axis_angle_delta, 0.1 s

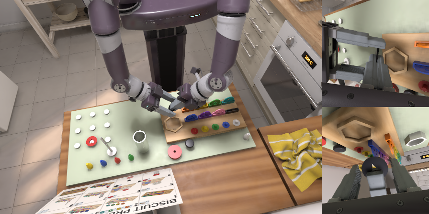R 431 -89 129, 23 73 -65, -95 30 -1, 58. L 435 -79 136, -19 -60 -78, 22 74 -63, 2. Base. Camera 824 -169 776, -53 5 -85, 19 98 -6

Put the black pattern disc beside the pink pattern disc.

right position: -0.1 -1.0 0.6; rotation: -0.29 0.55 -0.78 3.3
left position: 0.2 0.9 0.8; rotation: 0.18 -0.57 -0.80 3.4; gripper: 0.0
base: 0.0 0.0 0.0
